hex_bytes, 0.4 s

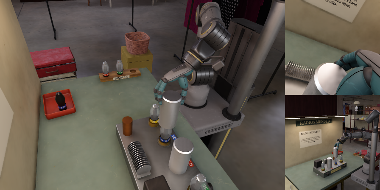R 102 365 433, 1 95 -32, -100 0 -1, 51, tips 12 9 105, 18 72 105, 3 72 105. Base. Camera 618, 3 62 78, 100 -4 0

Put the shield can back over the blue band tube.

6D680BB638008008008D2800800800800800800800800800800800800
